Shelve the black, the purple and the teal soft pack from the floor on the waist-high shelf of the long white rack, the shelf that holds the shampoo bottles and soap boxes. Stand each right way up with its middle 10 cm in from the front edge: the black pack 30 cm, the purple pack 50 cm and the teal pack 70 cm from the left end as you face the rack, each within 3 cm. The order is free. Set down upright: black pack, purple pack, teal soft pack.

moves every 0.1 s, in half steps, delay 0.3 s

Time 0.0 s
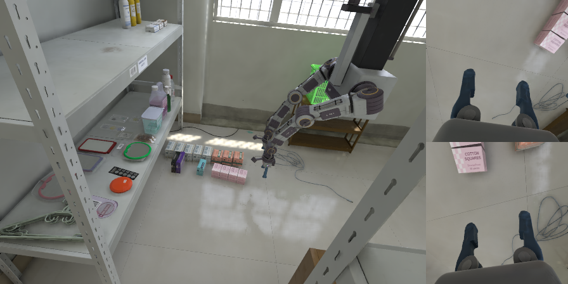C536 R613752578500600500510500599072e640642581 L597736507500600500511500599072e620627490

hold
R505498503500506500500 L502488500
R514494510500514500500 L507470497
R526490518500526500500 L513440495
R535484524500536500500 L521416494
R544482528500544500500 L525396493
R548478528500548500500 L531386490
R552478527500550500500 L532382488
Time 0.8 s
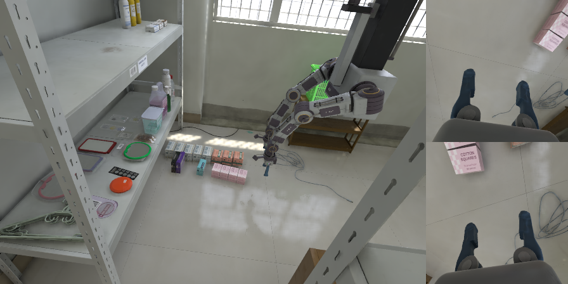C536 R616751580500600500522500598072e636638586 L598729507499600500511500599072e614617489

R550478527500550498500 L532382488
R550480529500550498500 L531382490
R551480531500550498500 L531382490
R551480531498550500500 L531380490
R553480531498550500500 L533380490
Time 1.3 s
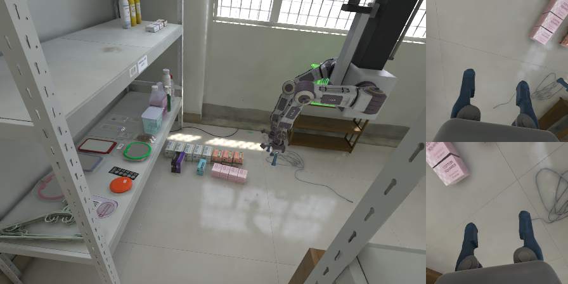C536 R628746587500600500557500582072e634632598 L605702504499600500511500599072e608591487

R550478529500550500500 L532380488
R551478531500550500500 L530382488
R548478530500550500500 L530382488
R551480531500552500500 L530382488
R551480531500550500500 L531382490
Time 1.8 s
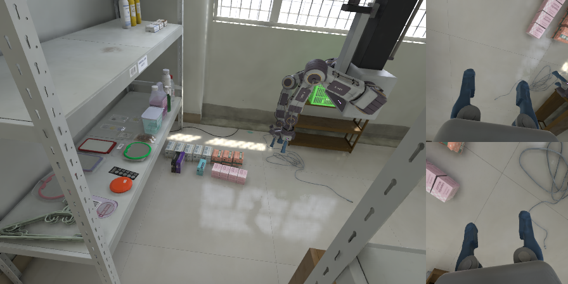C536 R637742592500600500581500559072e637629610 L611680502499600500511500599072e613567482

R553480531500550498500 L531382490
R550480529500550500500 L531382490
R550480529500550500500 L530380488
R550480529500550500500 L532380488
R551480531500550500500 L533382490e598440427
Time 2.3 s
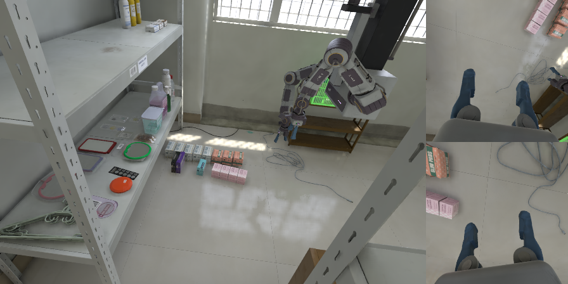C536 R647738599500600500596500527072e644626621 L617655500499600500511500599072e626546474

R550480529500550500500 L531388490e584460415
R546482528498548500500 L527394491e564482409
R539484523498540500500 L521410492e542496419
R530488519500530500500 L515432495e523506437
R519492513500518500500 L509456496e509508462
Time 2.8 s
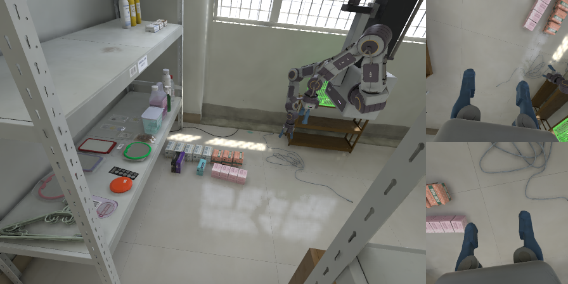C536 R658733605500600500600500491072e653622630 L623631498499600501511500599072e645534458

hold
hold
hold
hold
B502500500
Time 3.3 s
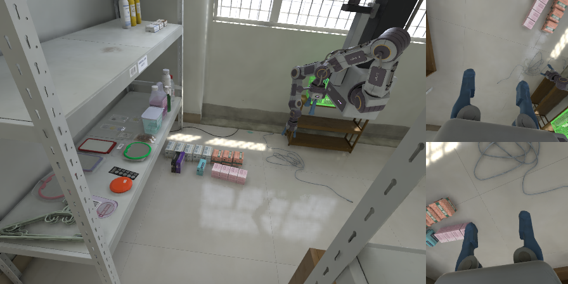C536 R662732607500600500597500477072e657621633 L625622497500600500511500599072e648535450

B507502500
B514504500
B521506500
B528507500
B535509500
B541510500
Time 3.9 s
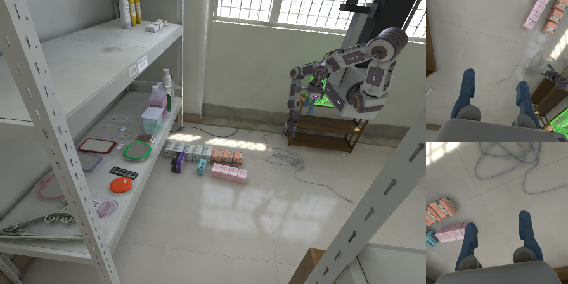C536 R657732606500600500597500477072e652621632 L621622496500600500511500599072e643535449

B547512501
B552513501
B558515500
R498500500 B562516500
B566517500
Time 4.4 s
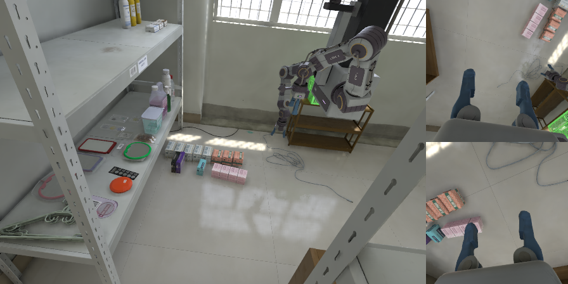C536 R632732603500600500597500477072e629621629 L596622493500600500510500599072e621535446

B568518501
L500500500 B571518501
B573519501
B575519500
B575519500
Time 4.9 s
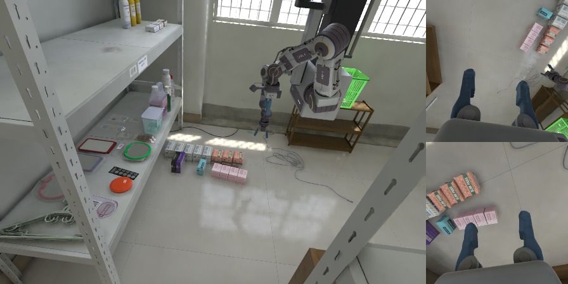C536 R596732597500600500597500477072e595621623 L560622487500600500510500599072e587535440

B574519500
B573519501
B572518501
B570517501
B566517500
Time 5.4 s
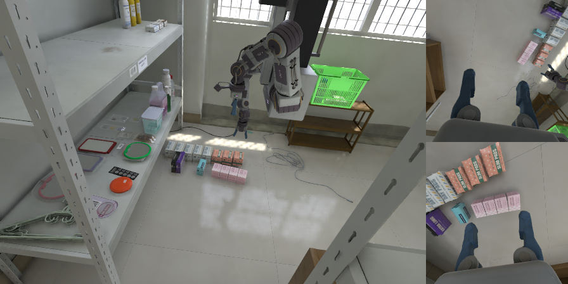C536 R561732592500600500597500478072e556621617 L525622482500600500510500599072e548535434

B562516500
B558515500
B554514500
B549513500
B543511501
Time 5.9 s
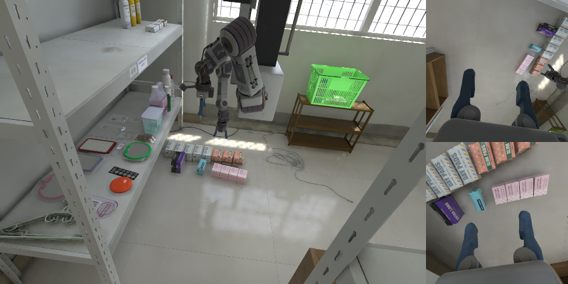C536 R527732587500600500597500478072e522621612 L491622477500600500510500600072e514535429

B536509501
B529507500
B523506500
B516504500
B509502500
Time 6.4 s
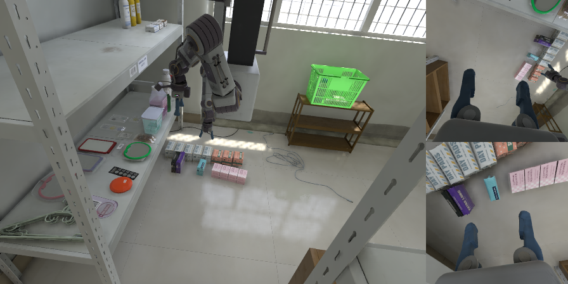C536 R505732584500600500598500478072e500621609 L470622473500600500510500600072e493535426

hold
hold
hold
hold
hold
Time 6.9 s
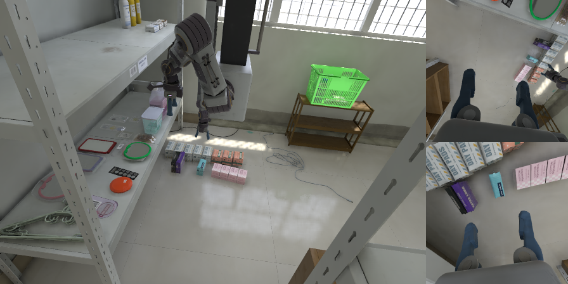C536 R501732583500600500598500478072e496621608 L466622473500600500510500600072e488535425

hold
hold
hold
R500506500 L500506500
R500516500e500516500 L500516500e500516500
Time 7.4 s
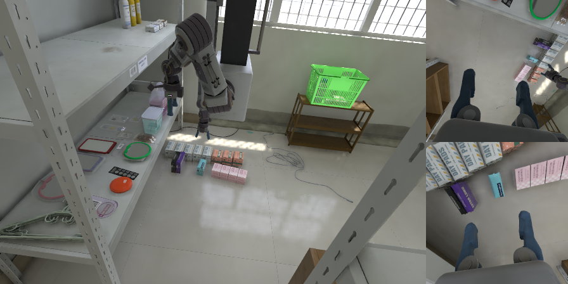C536 R501732583500600500598500478072e496621608 L466622473500600500510500600072e488535425

R500530500e500530500 L500530500e500532500
R500544500e500544502 L500544500e502546500
R500556500e500556498 L500556500e498552500
R500566500e499562494 L500564500e493556503
R500562500e499562494 L500562500e494556503
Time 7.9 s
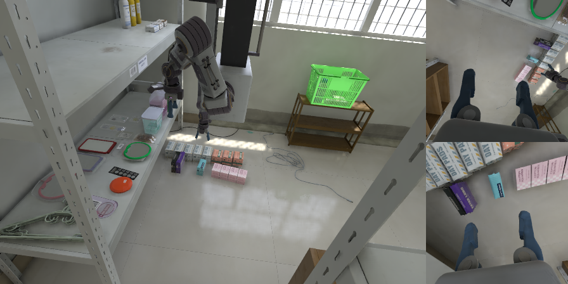C536 R501736583500600500598500478072e496625608 L465626473500600500510500600072e488538425

R500558500e500556498 L500558500e498554502
R500554500e500554500 L500556500e500554500
R500554500e500554500 L500556500e500554500
R500552500e500552500 L500552500e502554498
R500554498e500554500 L500552500e500554500
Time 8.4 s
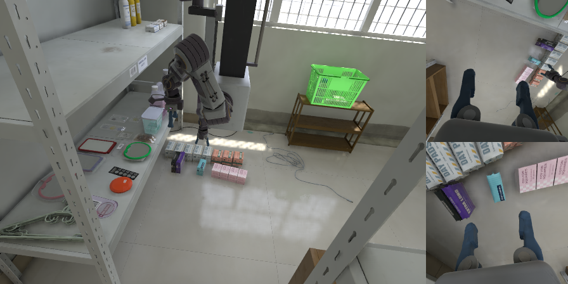C536 R501748583500600500598500478072e495637607 L465639473500600500510500600072e487550426

R500554500e500554500 L500554500e500554500
R500556500e500556498 L500556500e498554500
R500552500e500552500 L500554500e500554500
R500552500e500552502 L500552500e502554500
R500552500e500554502 L500552500e502554500
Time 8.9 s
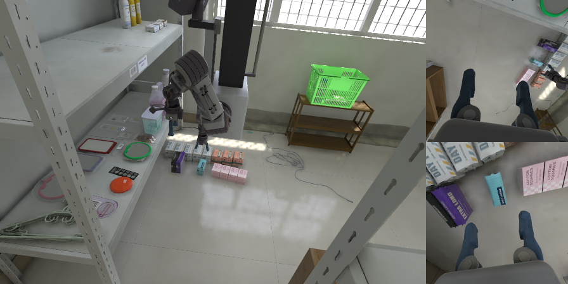C536 R501761583500600500598500478072e495648607 L465651473500600500510500600072e487561426

R500554500e500554500 L500554500e502554500
R500554500e500554500 L500554500e500554500
R500552500e500554500 L500552500e500554500
R500550500e500552502 L500550500e502554498
R500544500e501546506 L500544500e507554495
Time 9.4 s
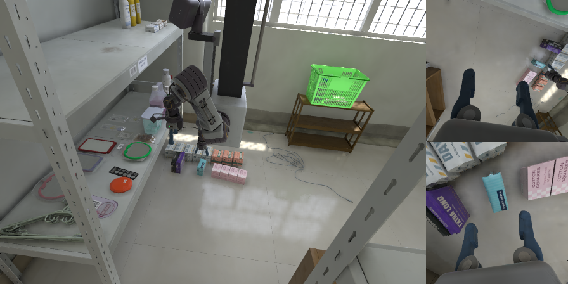C536 R501771583500600500598500478072e495659607 L465661473500600500510500600072e487572426

R500534500e503538507 L500534500e509544494
R500520500 L500520500e507528497
R500510500
hold
hold
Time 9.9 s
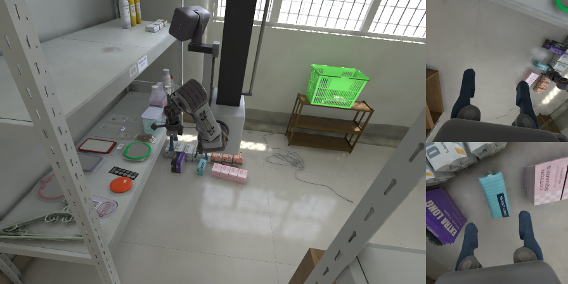C536 R501779583500600500597500478072e496668609 L465669473500600500510500600072e488582425

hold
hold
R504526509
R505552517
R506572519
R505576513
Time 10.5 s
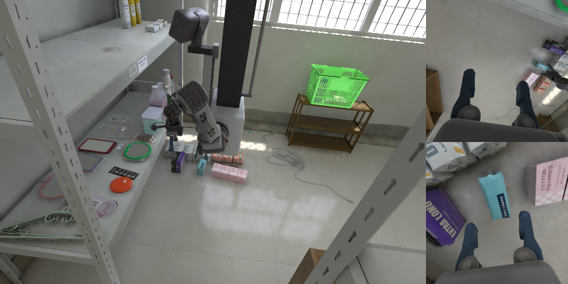C536 R501780583500600500597500478072e496669608 L465669473500600500510500600072e488582425

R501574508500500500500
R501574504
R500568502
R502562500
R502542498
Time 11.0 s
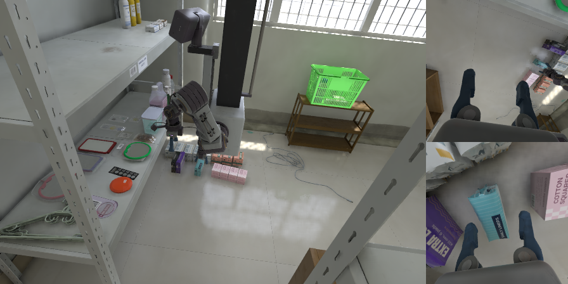C536 R502794586500600500598500478072e496681600 L465669473500600500510500600072e488582425

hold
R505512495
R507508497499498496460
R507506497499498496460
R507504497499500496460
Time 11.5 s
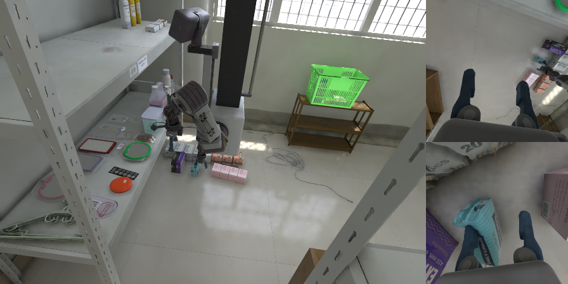C536 R501803587499600500597501478072e498687594 L465670473500600500510500600072e488582425

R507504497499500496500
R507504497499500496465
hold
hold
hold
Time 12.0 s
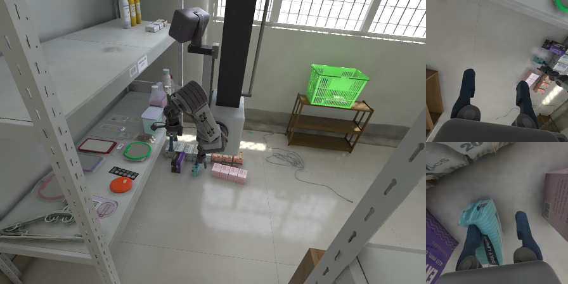C536 R501803587499600500598502478053e498688594 L465670473500600500510500600072e488582425

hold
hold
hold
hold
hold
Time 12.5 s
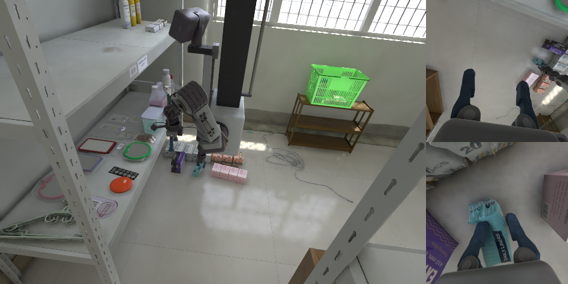C536 R502803587499600500598501478031e498687594 L465670473500600500510500600072e488582425

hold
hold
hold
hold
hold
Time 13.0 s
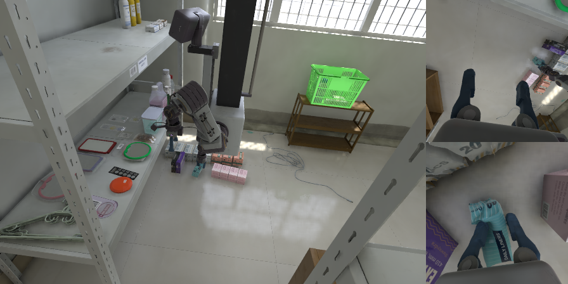C536 R502803587499600500598501478031e498687594 L465670473500600500510500600072e488582425

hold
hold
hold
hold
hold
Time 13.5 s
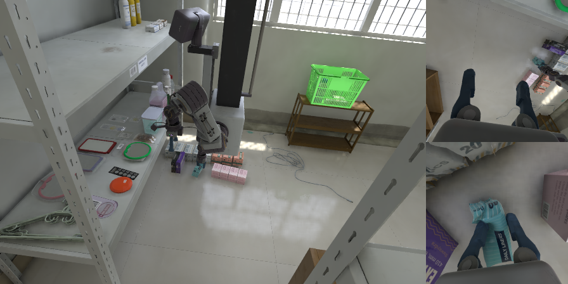C536 R501803587499600500598501478031e498688594 L465670473500600500510500600072e488582425

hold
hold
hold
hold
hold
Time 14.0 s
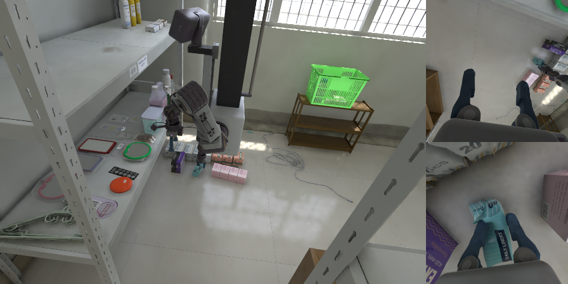C536 R502803587499600500598501478031e498688594 L465670473500600500510500600072e488582425

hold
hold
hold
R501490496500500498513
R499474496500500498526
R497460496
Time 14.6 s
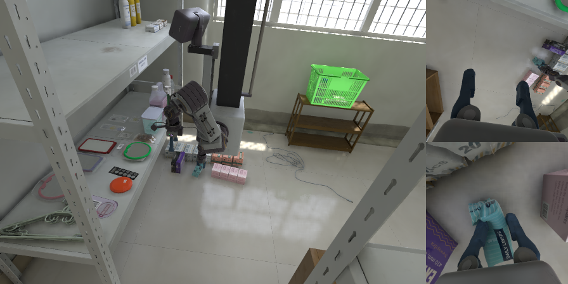C536 R502803587499600500598501478031e498688594 L465670473500600500510500600072e488582425

R495456497500500498538
R495454495
R493454493500500498527
R485452485
R477454474
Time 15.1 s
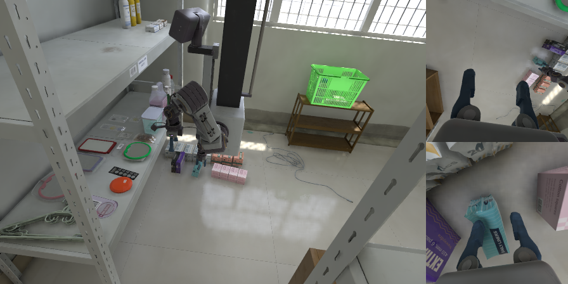C536 R501796586500600500597500478054e495681599 L465670473500600500510500600072e488582425

R466456462
R460458450
R460462448
R465466456498498498500
R476476470
